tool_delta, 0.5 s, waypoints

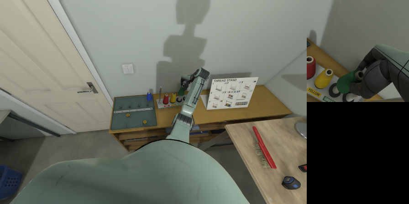R 265 654 643, 0 100 0, -20 0 98, 19, tips 20 29 148, 20 81 150, 8 54 76, -14 51 67. Base. Head 24 54. Camera 865, 0 81 59, 100 0 0

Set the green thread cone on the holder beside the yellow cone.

R498499526500500500484t502516496i502485496m500499501r500500500 B500500500
